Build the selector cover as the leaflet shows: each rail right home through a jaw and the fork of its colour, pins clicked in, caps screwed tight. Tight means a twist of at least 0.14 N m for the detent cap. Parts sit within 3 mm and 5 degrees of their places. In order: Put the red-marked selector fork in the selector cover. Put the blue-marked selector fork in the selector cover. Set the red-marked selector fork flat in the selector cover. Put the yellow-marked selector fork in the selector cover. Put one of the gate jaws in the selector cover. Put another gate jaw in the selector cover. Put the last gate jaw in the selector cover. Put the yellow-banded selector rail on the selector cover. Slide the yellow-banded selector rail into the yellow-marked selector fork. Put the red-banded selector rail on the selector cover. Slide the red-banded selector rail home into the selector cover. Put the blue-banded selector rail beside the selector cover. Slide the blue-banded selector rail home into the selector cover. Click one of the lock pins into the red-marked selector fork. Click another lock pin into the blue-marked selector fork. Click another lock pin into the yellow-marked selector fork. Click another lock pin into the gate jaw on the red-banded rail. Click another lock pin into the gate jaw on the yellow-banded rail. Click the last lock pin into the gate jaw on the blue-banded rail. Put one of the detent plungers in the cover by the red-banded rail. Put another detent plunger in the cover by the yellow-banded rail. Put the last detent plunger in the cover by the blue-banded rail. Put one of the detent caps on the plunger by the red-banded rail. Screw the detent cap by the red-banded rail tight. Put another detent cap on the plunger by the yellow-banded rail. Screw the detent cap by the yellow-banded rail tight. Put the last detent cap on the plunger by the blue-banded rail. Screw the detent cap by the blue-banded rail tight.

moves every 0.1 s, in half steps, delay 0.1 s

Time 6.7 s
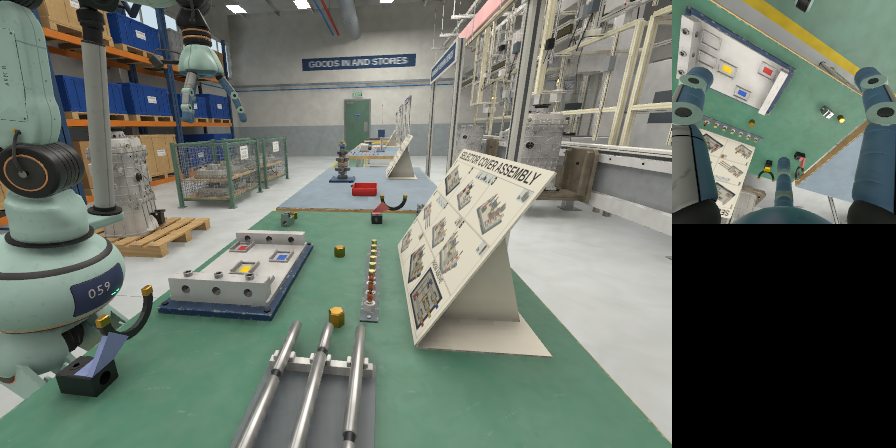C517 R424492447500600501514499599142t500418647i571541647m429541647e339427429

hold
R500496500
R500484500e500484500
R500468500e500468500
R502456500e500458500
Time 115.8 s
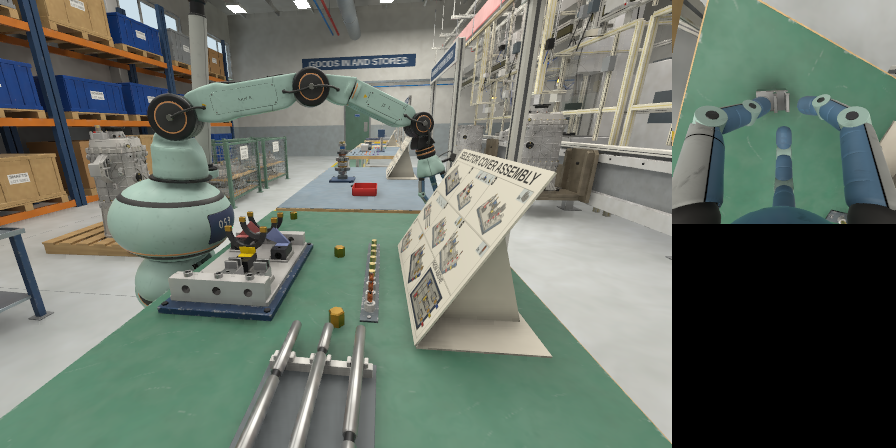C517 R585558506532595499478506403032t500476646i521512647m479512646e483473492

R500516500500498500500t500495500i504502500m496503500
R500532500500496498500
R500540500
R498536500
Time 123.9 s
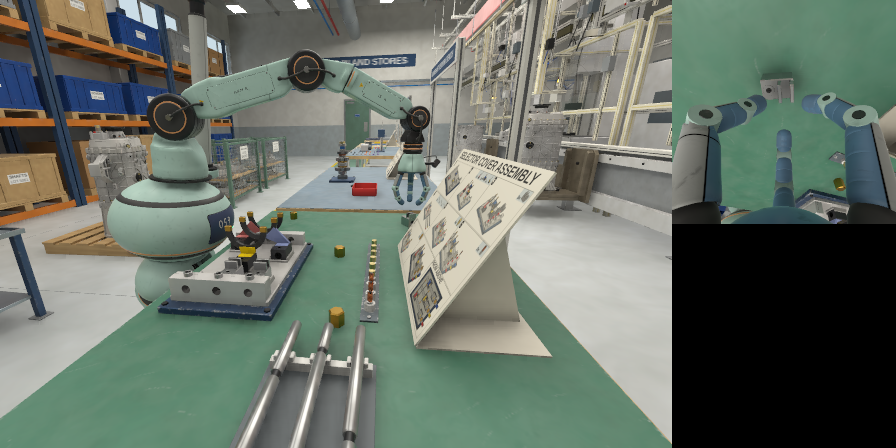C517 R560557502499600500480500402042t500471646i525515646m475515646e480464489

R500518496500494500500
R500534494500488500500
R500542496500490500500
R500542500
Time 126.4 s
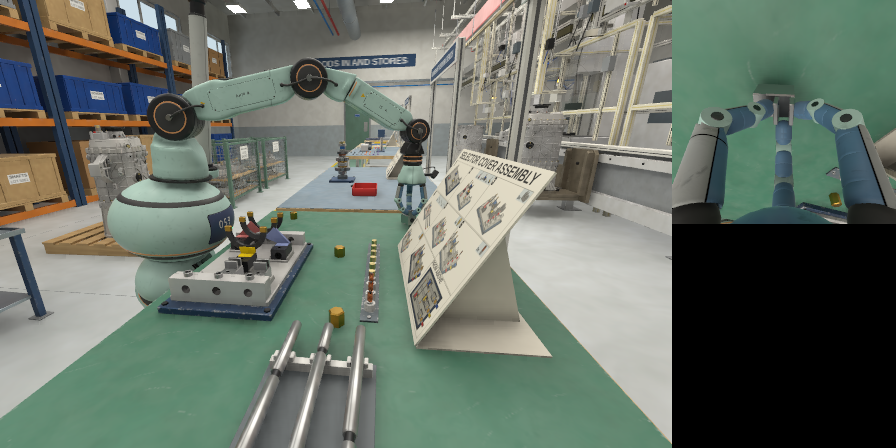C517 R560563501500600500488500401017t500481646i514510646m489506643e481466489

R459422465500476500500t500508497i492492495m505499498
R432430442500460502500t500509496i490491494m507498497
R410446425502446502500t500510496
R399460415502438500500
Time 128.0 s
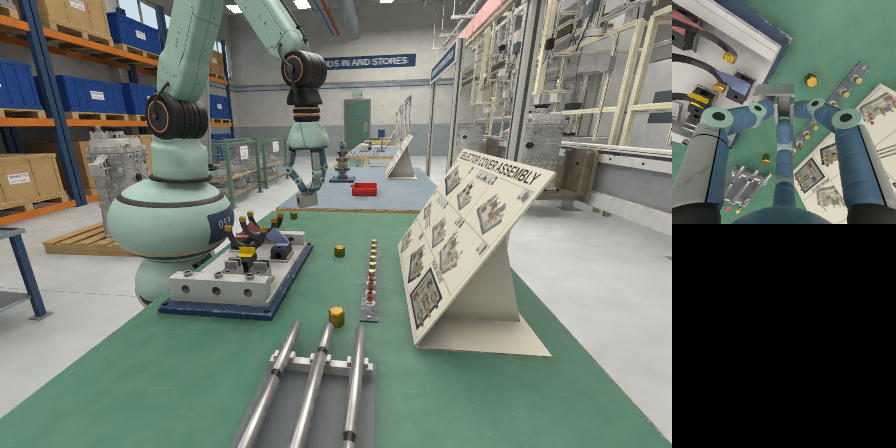C517 R480532432501600506600499500016t500482646i515510646m490506644e428407460

R397474409500436498500
R397472411500436500500
R395472408500436500500i490489493m505500497
R395476408500436498500
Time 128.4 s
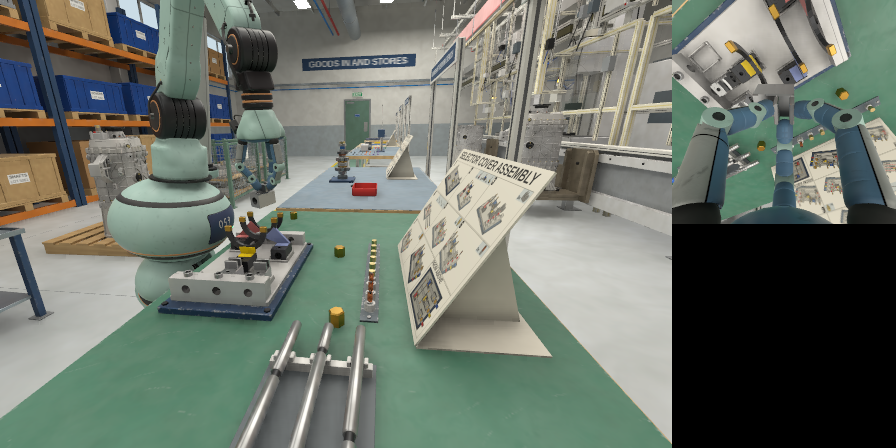C517 R458526412502600507589495546016t500482646i515510646m491506643e418404457

R399488413500438498500
R411526421500446498500t501509495i490490494m504500498
R430568438500456500500
R461590465500474500500
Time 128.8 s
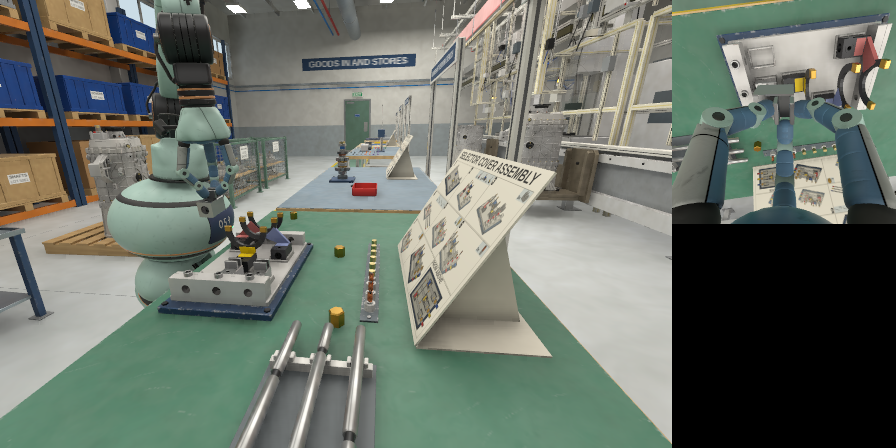C517 R440532396502600509564492577016t500482646i515510646m491507643e416407446

R484596485
R496586496
R500570500
R500550500
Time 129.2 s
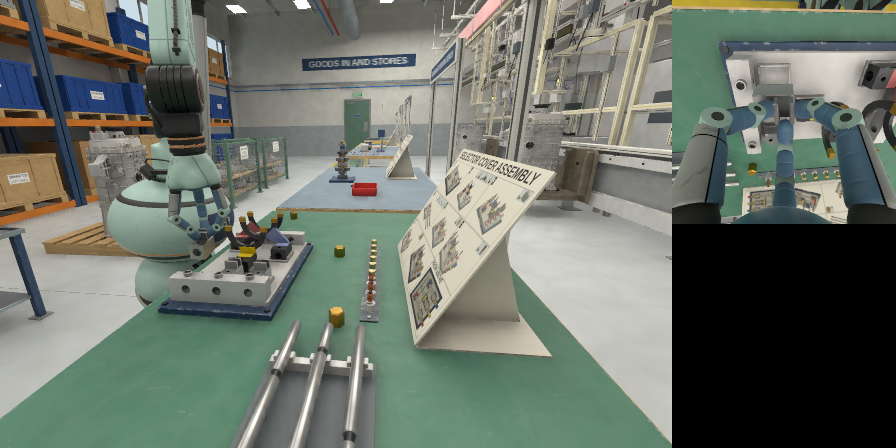C517 R438550394501600509561492579016t500482645i515510646m491507643e421415433

R500534500t501509496i489490493m503500499
R500516500
hold
R500498500
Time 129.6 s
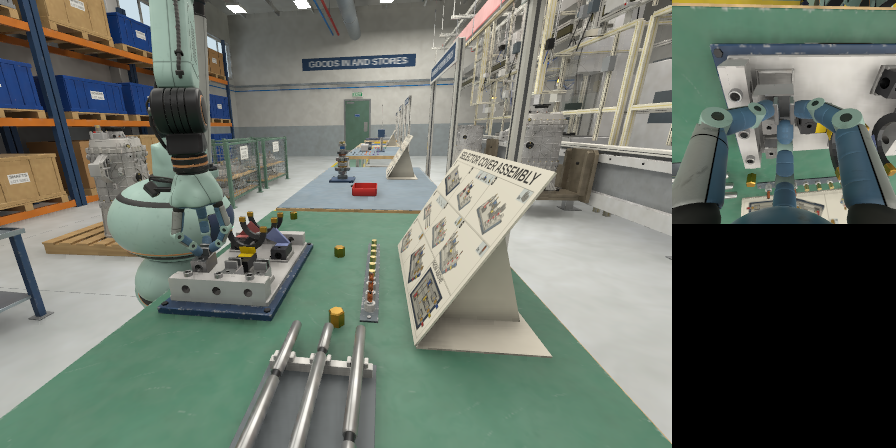C517 R438555394501600508561493579016t500482645i515510646m490507643e423417430

hold
hold
R496502502498502500500
R494504502498504500500
R492506502498504500500
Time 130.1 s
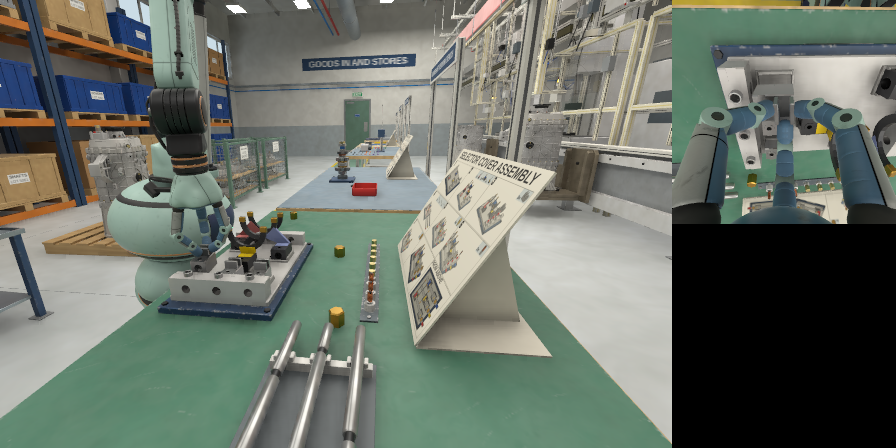C517 R437555394501600507562493578016t500482645i515510646m490507643e422417430

R492508504498504500500
R494508504500504498500
R498508502
R498508500
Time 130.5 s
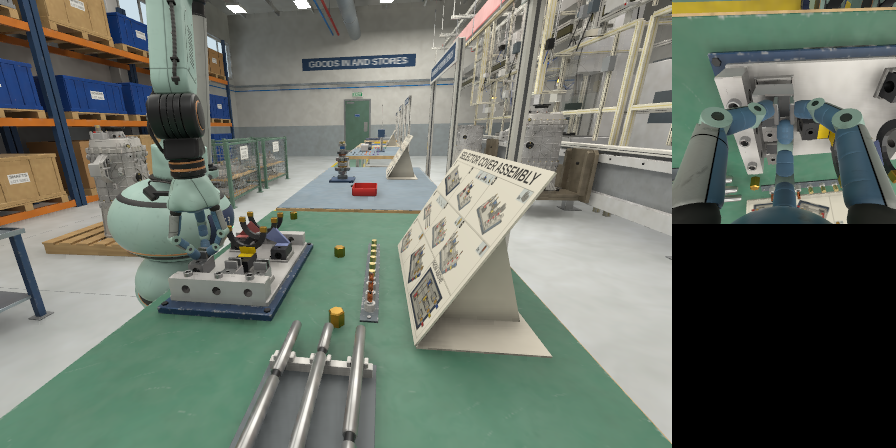C517 R436557395502600507564493577016t500482645i515510646m490507643e422418428

R500510500
R500510500
R500510500
R500506500
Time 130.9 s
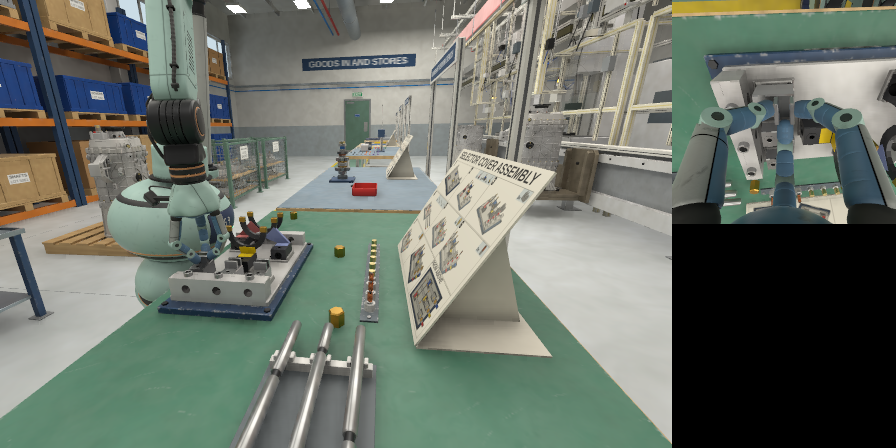C517 R436560395502600507564493577016t500482645i515510646m490507643e423420427

R500504498
hold
R498500498498500500500
R500500500494500500500
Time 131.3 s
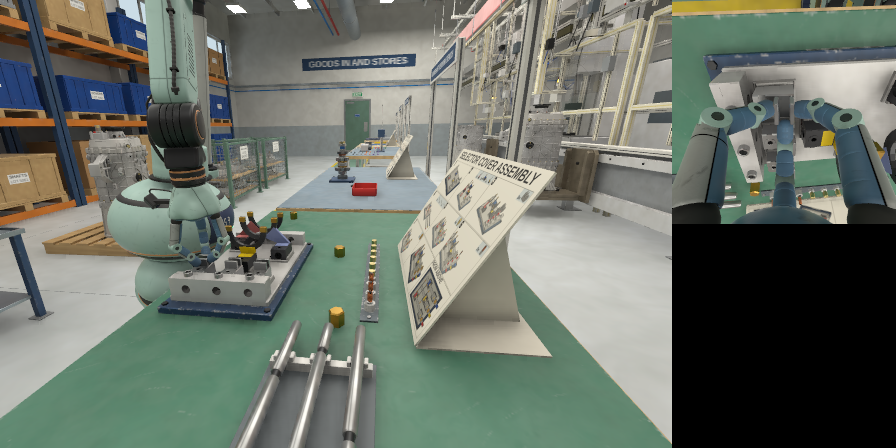C517 R436561395502600507564493577016t500482645i515510646m490507643e423420426

R502502504490500498500
R502502506488500498500t501509496m504501499
R500502504488500498500
R500502504492500498500
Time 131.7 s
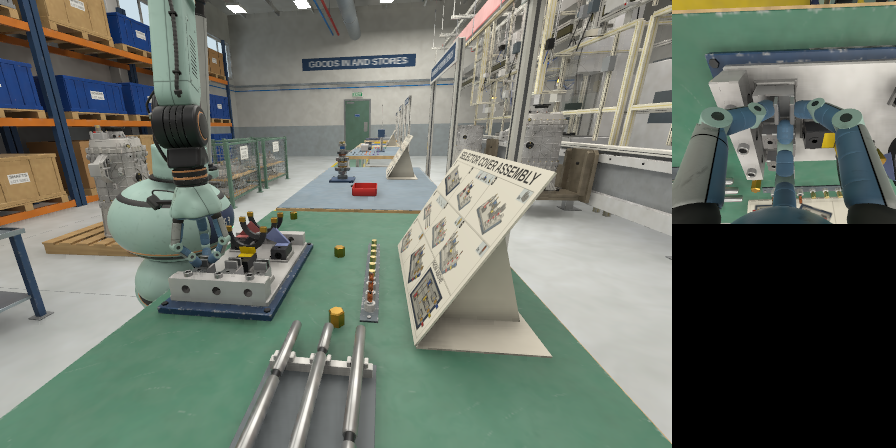C517 R436561395504600499564498577016t500482645i515510646m490507644e424419428

Rt501509497i490490494
hold
hold
Rt501506497i492492496m503500499
Rt500502499i497497499m501500500
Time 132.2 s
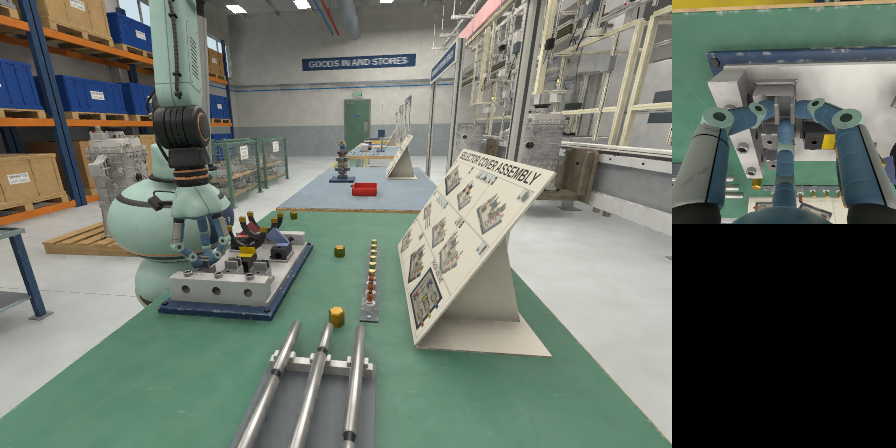C517 R436562395505600498564499577016t500482646i515510646m490508644e424419428

Rt500499500i501500500m499500500
Rt500497500i502501500m497502500
Rt500497500i502501500
hold
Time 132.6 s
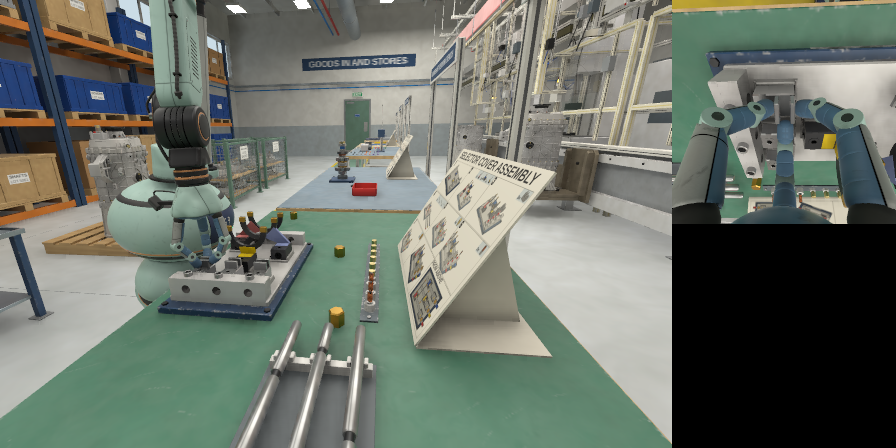C517 R436562395505600498564499577021t500480646i517512646m488509644e424419428

Ri501500499
Ri501500500m496501501
R500498500t500499500i502500500m495502502
R500480500m494502502
R504456498500504500500
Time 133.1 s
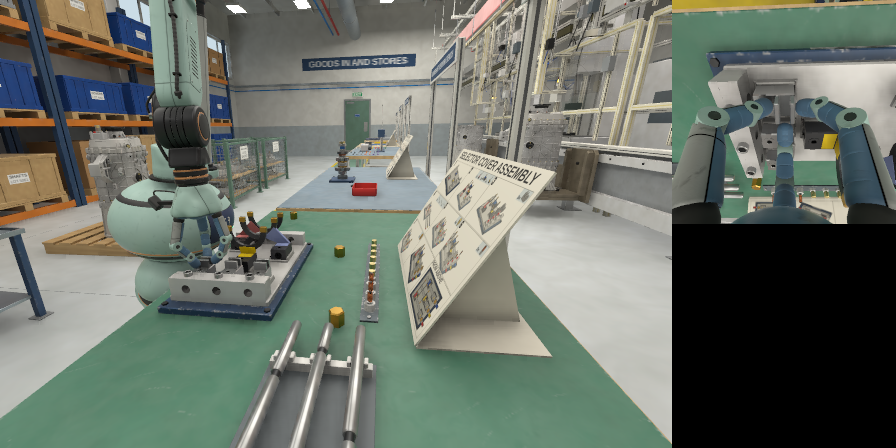C517 R436561395505600498564499577027t500478646i519512646m484511645e423418430

R520434497500522500500m497501501
R540426493502546500500t500499500
R566452490504576500500
R586486487506598498500
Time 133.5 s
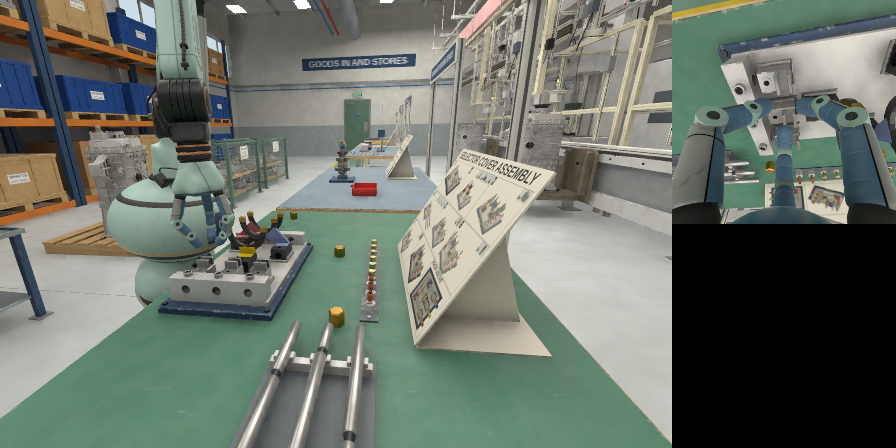C517 R442547395504600497581498559030t500477646i520512646m480512646e422412439

R597508485506610498500
R597516485504612498500
R597520485502614498500
R597520485502614498500
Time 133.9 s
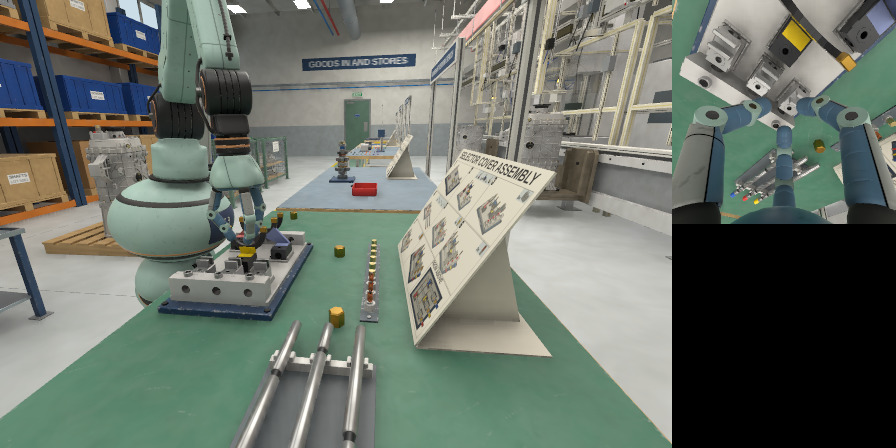C517 R462549392502600498598497482030t500476646i520512646m480512646e433419436

R597518485502612498500
R597518485502612496500
R596520487502614496500
R596520487502614498500
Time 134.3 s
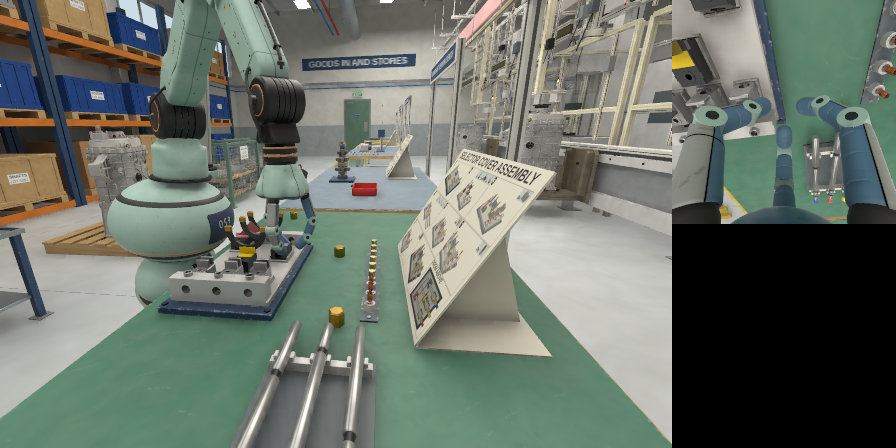C517 R483553389501600499552498415031t500476646i520512646m480512646e444428433

R595518485500612498500
R593518485500610498500
R582516489500598498500
R574516490500586498500
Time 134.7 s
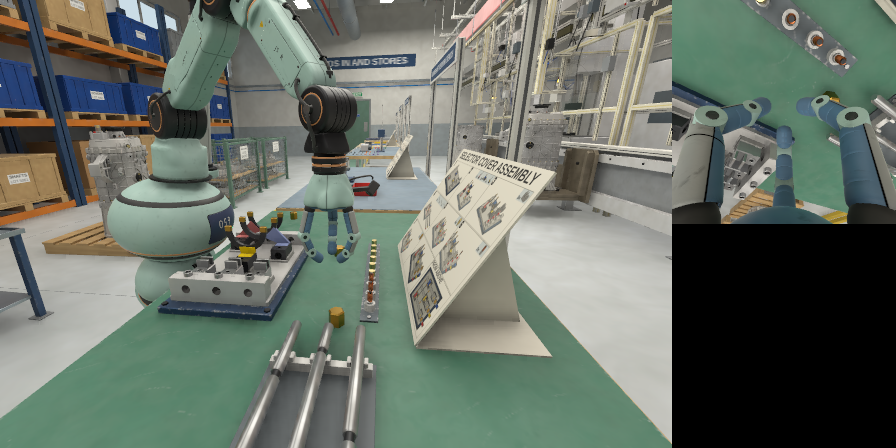C517 R503556386500600499474499404031t500476646i520512646m480512646e454440430

R562512490500572498500
R548510492500556498500
R534506495498542498500
R524504497498530498500
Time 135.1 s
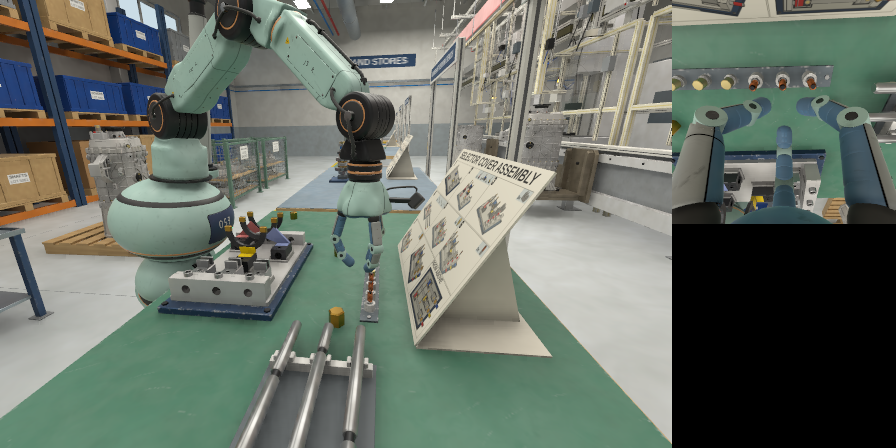C517 R516559384500600500431500428031t500476646i520512646m480512646e460449429

R512502498
R504502500500504500500
R500500500
hold
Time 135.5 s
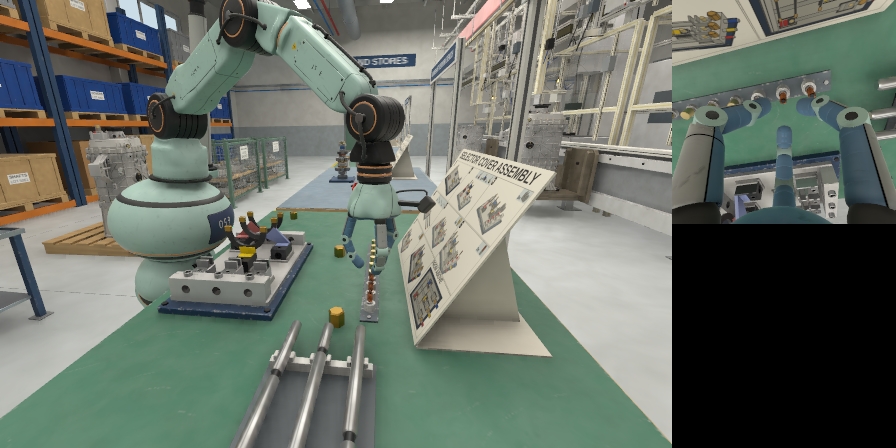C517 R518559384500600499424499435031t500476646i520512646m480512647e460450429

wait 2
B500499500
B499496500
B497492500
B495488500
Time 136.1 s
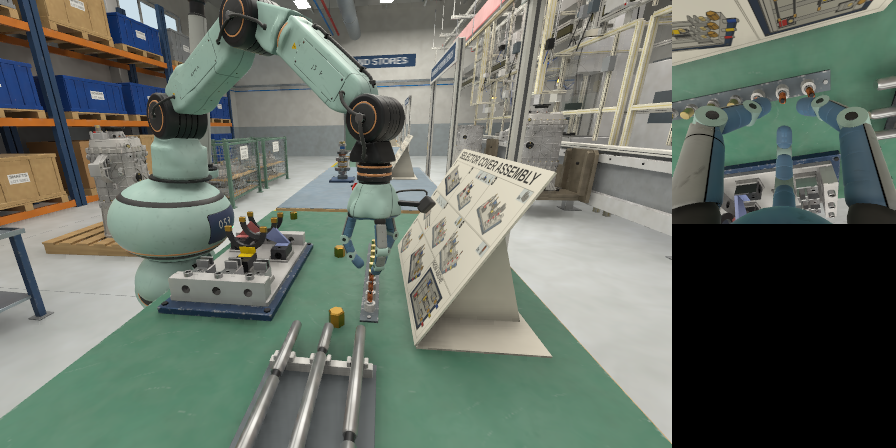C517 R518559383500600499424499435031t500476646i520512646m480512647e460450428

B494483500
B493479500
B492476500
B491473500
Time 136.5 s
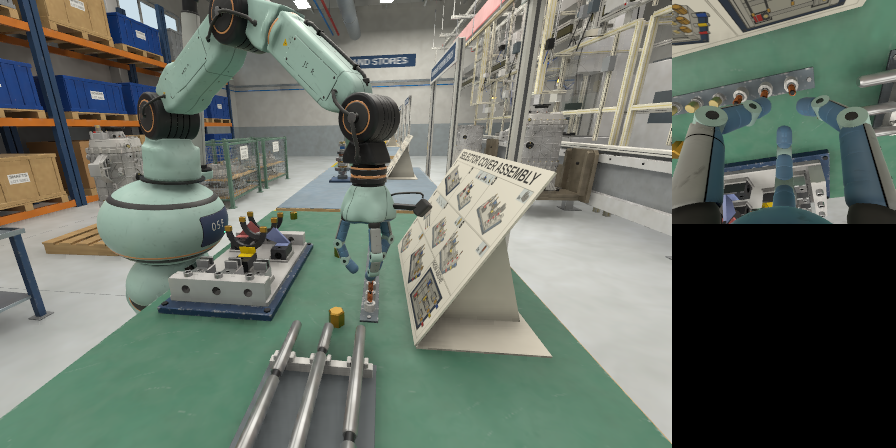C517 R514559376500600499424499435031t500476646i520512646m480512647e455450420

B490470500
B489467499
B488466499
B487464500
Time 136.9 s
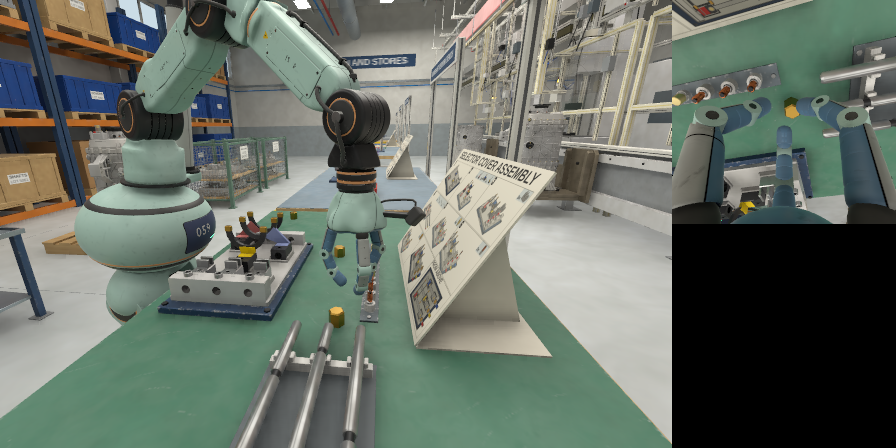C517 R508559363500600499424499435031t500476646i520512646m480512647e449450406

B487462500
B487461500
B487462500
B487463500
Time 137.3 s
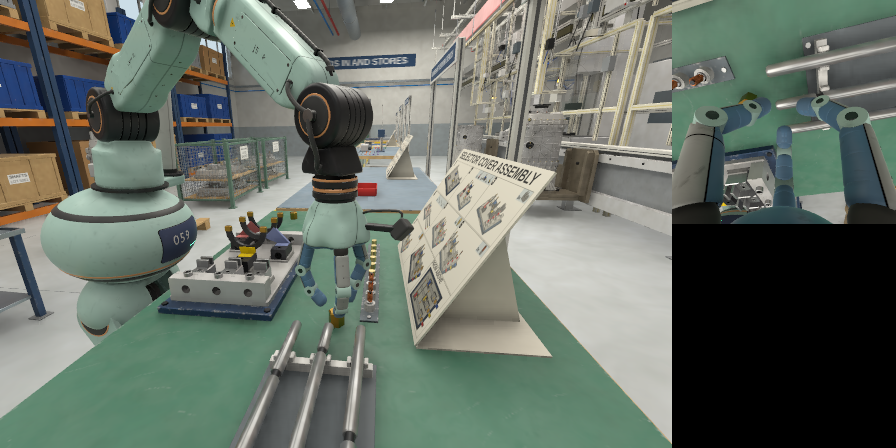C517 R500559347500600499424500435031t500476646i520512646m480512647e441450391

B487463499
B488465499
B489466500
B489468500
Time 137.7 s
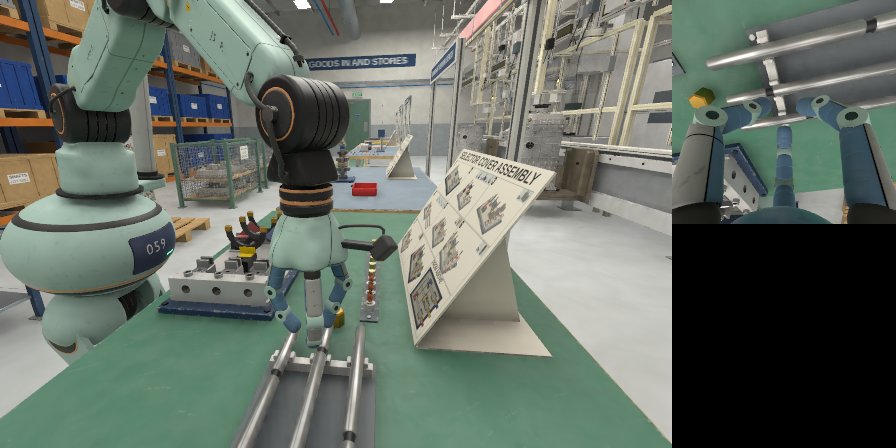C517 R492559332500600499424500435031t500476646i520512646m480512647e434450376

B490472500
B491475500
B493478500
B494481500
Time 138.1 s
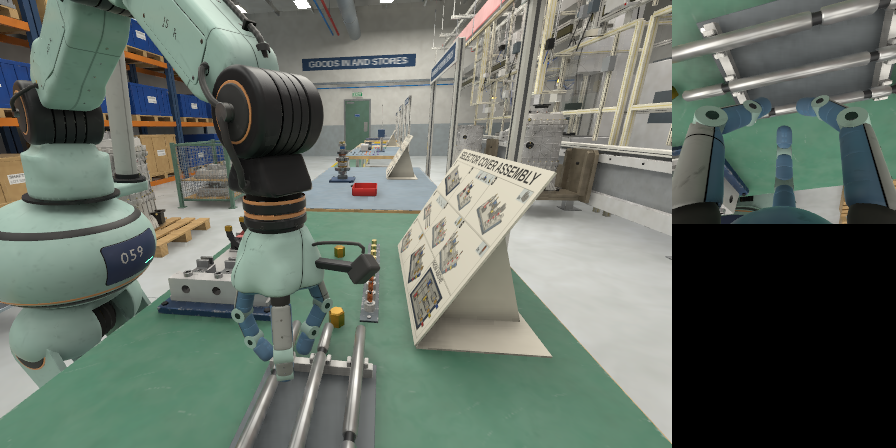C517 R486559321500600499424500435031t500476646i520512646m480512647e428450365

B495486500
B496490500
B498494500
hold
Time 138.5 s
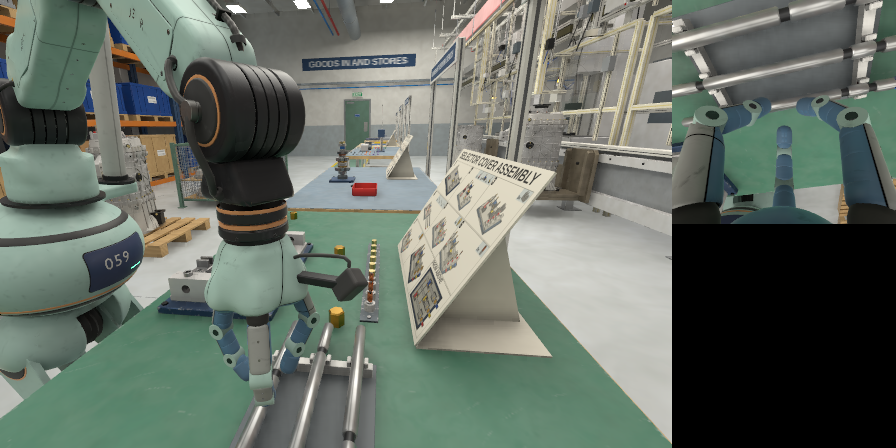C517 R484559316500600499424500435031t500476646i520512646m480512646e426450361

hold
hold
hold
hold
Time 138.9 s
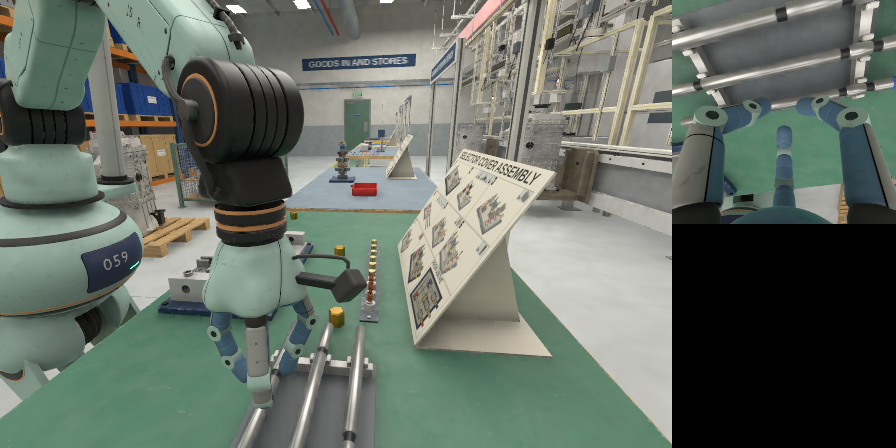C517 R484559316500600499424499435031t500476646i520512646m480512647e426450361

hold
hold
R512500498500514500500
R524502497500530500500
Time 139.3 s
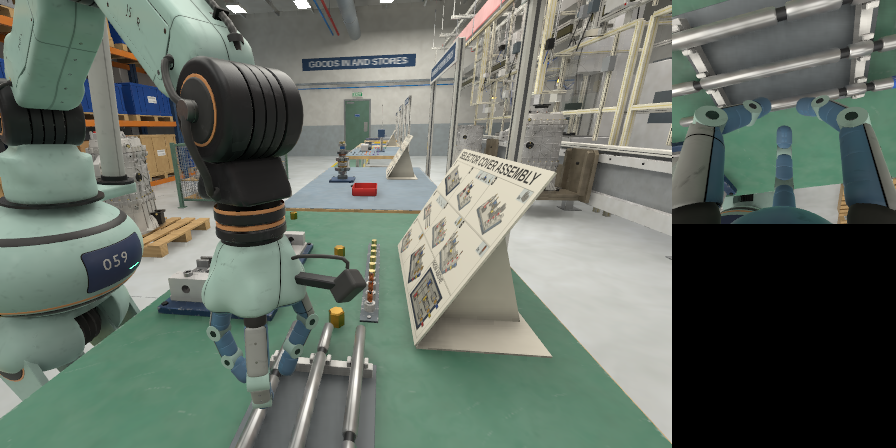C517 R484559316500600499423499436031t500476646i520512646m480512647e426451361

R538504497500546500500
R550504496500558500500
R554506496500562500500
R552506496500562500500
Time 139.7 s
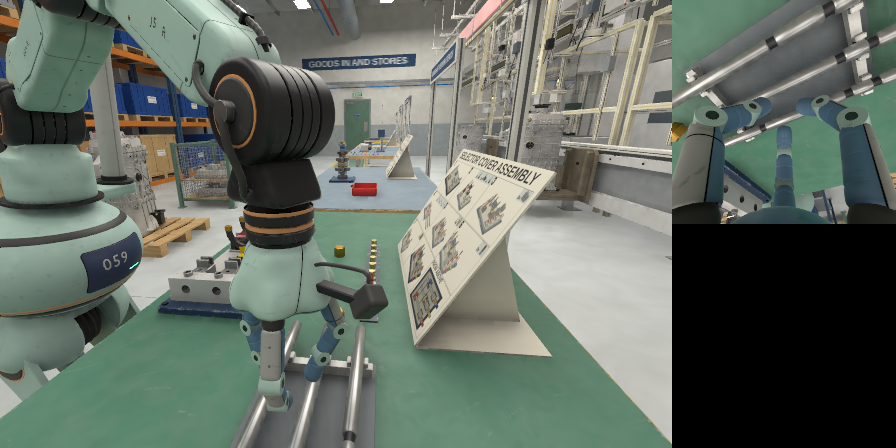C517 R493560315499600500405499468031t500476646i520512646m480512647e431460360

R544504495498554500500
R534502495498544500500
R528502497500534500500
R518502499500520500500
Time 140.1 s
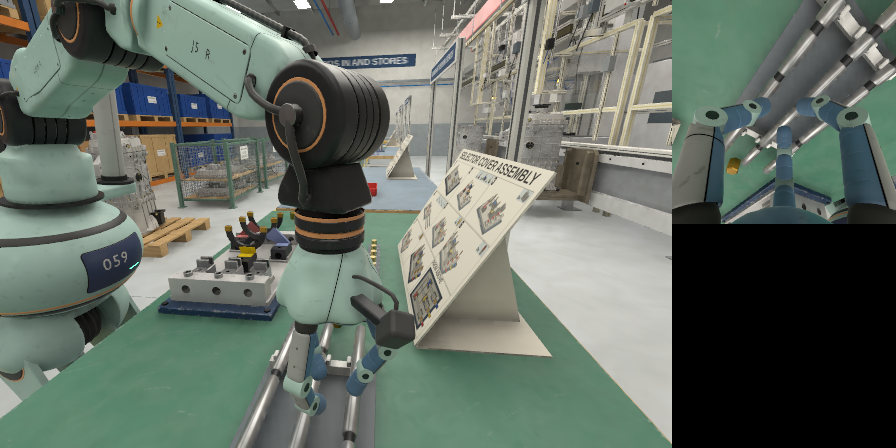C517 R502560314498600500400498505031t500476646i520512646m480512647e435472360

R510502498500510498500
hold
R500500500
hold
